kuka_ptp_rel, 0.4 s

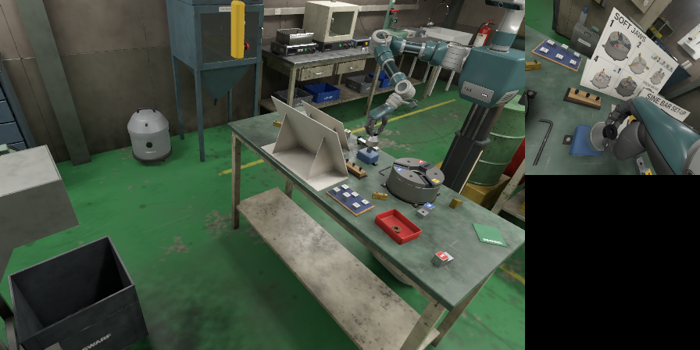R joints 97 52 -122 128 -142 73 -74, 469 -157 970, -1 1 -100, 97 -26 -2, 20, tips 14 28 124, 24 63 125, 6 65 125, -10 40 64, -21 39 58. Torso joints 780. Base. Camera 1586 723 1618, -42 -70 -58, -88 47 6

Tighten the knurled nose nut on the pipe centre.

PTP_REL {A1 -6.15, A2 -13.64, A3 9.44, A4 -13.22, A5 23.29, A6 26.49, A7 39.82}
GRIP(5.1)
SET_index({index_x -0.7, index_y -1.1, index_z 0.3})
SET_middle({middle_x 0.1, middle_y -1.2, middle_z 0.1})
SET_ring({ring_x 0.1, ring_y -0.1, ring_z -3.9})
SET_little({little_x 1.0, little_y 1.0, little_z -3.3})
SET_torso({t1 0.8})
